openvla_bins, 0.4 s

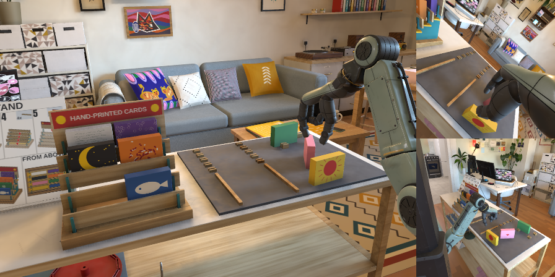R 290 -11 886, 1 93 37, -52 -31 79, 23, tips 19 27 149, 20 85 150, 8 52 90, -13 48 80. Base. Camera 469, -4 -94 -35

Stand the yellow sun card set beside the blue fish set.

162 145 146 125 150 134 50 128 128 128 128 128 128 128 128 128 128 128 128 128 128 128
